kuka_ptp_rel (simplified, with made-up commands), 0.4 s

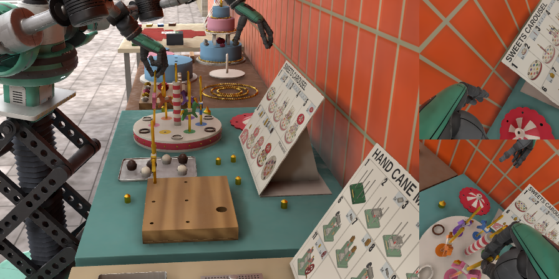R joints 118 11 -98 118 69 -77 93, 361 121 188, 0 0 -100, 94 33 0, 1, tips 15 41 123, 21 55 126, 7 58 126, -10 40 66, -22 39 59. L joints 99 49 -74 71 -101 71 -170, 656 298 260, -1 0 -100, -98 20 1, 96, tips 15 12 123, 21 -106 124, 4 -106 125, -13 -107 122, -28 -104 102. Torso joints 257. Base. Camera 858 -1389 573, -19 91 -37, 98 20 -1

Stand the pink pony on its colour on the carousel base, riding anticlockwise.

R: PTP_REL {A1 -0.03, A2 -0.41, A3 -2.06, A4 2.11, A5 -2.02, A6 1.72, A7 1.71}
R: GRIP(0.3)
L: PTP_REL {A1 0.39, A2 -0.01, A3 0.12, A4 0.00, A5 0.05, A6 0.34, A7 -0.01}
SET_torso({t1 -2.7})
